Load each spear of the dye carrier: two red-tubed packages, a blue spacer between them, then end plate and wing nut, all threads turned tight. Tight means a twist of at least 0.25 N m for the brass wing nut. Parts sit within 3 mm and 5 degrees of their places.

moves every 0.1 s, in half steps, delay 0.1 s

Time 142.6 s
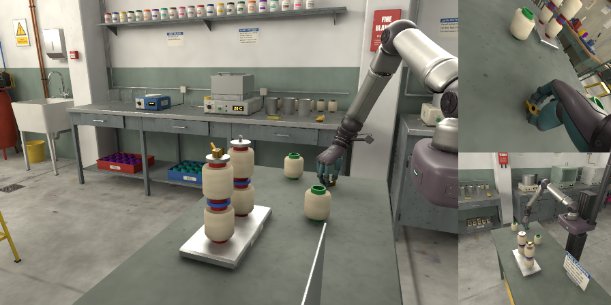C516 R593609530500600500413500451016t515531624i524562626m506562625r490541564l479539558e626484500

Rr500500497l501501497
Rt502518494i498489496m500492496
Rt502515495i498491497m500494497r500500497l500500498
Rl500500498
Rr500501497l500500498
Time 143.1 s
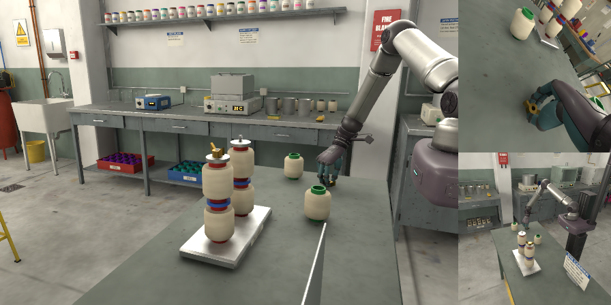C516 R593609530500600500413500451015t515531624i524562626m506561625r490540561l479540555e626484500

R500494496l500501498
R500490496
R500478496m500494498r500501498l500501499
R500462498
R494440492500502500500e492454474
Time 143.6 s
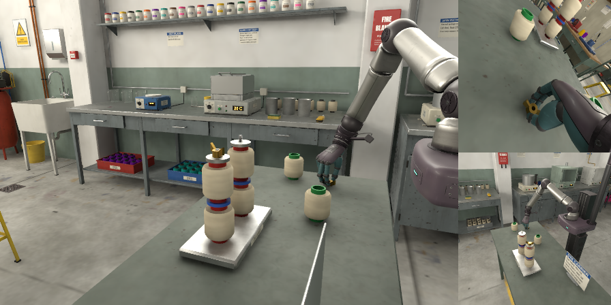C516 R592608530500600500413500451016t515531624i524562626m506561625r490541557l479541552e626483499

R480418482500506500500t502517495i499490497m500493497r500501499l500501499e485436462
R459406465498512500500t502519494i499489497m500492497
R441402453496520498500t503521493i498488496m500491496
R427408441492528498500t503522493
R419412436490534496500i497487496
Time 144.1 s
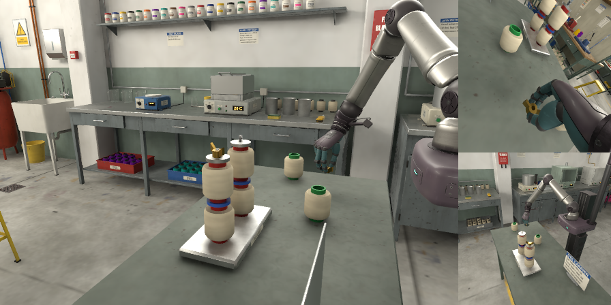C516 R588594526500600500411500455015t515532624i524562626m506562625r490543556l478542551e623470491

R415418432490538498500
R415420430490540498500
R413424430490540498500
R413426430490540498500
R411428430490540500500
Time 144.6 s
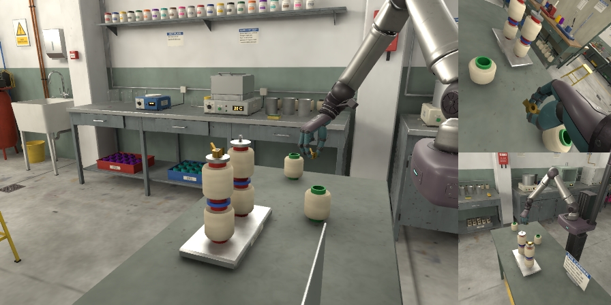C516 R569575511501600492402500483015t515532624i523563626m506561625r490543556l478542551e618454475

R411430428490540500500
R411430428490540502500
R409432426490540502500
R411432426492540502500
R409434426490540502500
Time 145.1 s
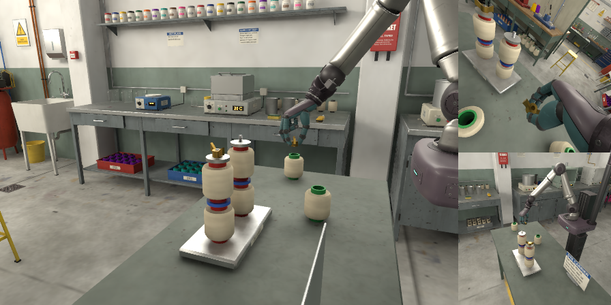C516 R549560496498599485401500512015t515532624i523563626m506561625r490543556l478542551e614444458

R409436426490540502500
R407440426490540504500
R407442424492540504500
R407446424492538504500
R407454424492534504500
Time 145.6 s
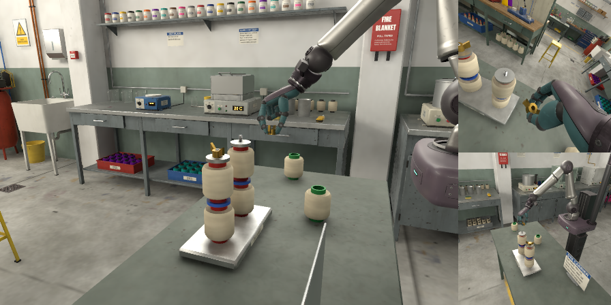C516 R529547481491597480408500540015t515532624i523563626m506561625r490543556l478542551e612439442

R407464426494528504500
R419480434496520504500
R437494447
R461502467
R482502484
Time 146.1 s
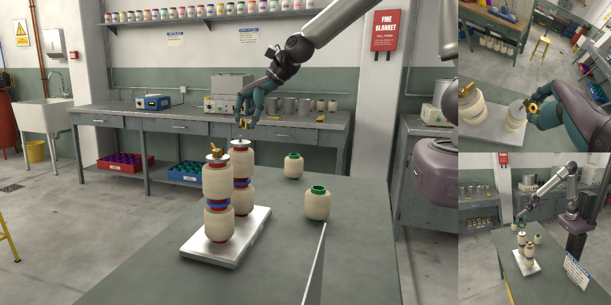C516 R510541466485596478418500557015t515532624i523563626m506561625r490543556l478542551e605439432

hold
hold
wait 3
R506500502t502521493i498486495
R506500504
hold
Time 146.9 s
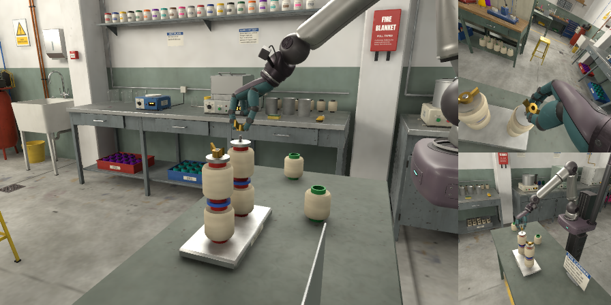C516 R507541464484596478418500557015t515532624i523563626m506561625r490543556l478542551e603439431

hold
hold
R502502500496500502500
R504506500
R504510500496500502500
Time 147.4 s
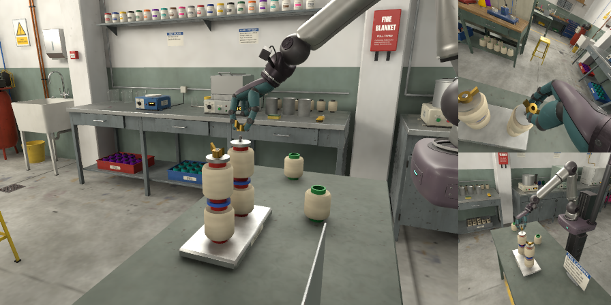C516 R507542464484596477418500557015t515532624i524562626m506561625r490543556l478542551e603439431

R504510500
R502510498
R502510500
R502508498
R502504498
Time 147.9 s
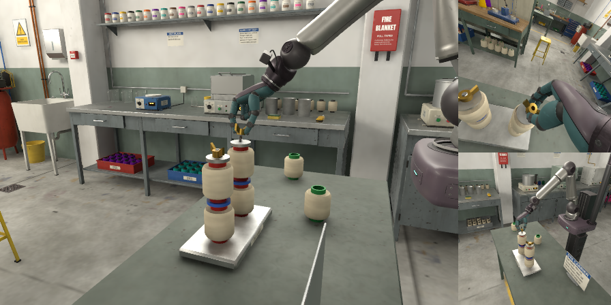C516 R507544464484596476418500557015t515532624i524562626m506561625r490543556l478542551e602440434

R502502494506500496500
R500500492512500492500
R496500492520500486500
R494498494526500484500
R496498496528500481500
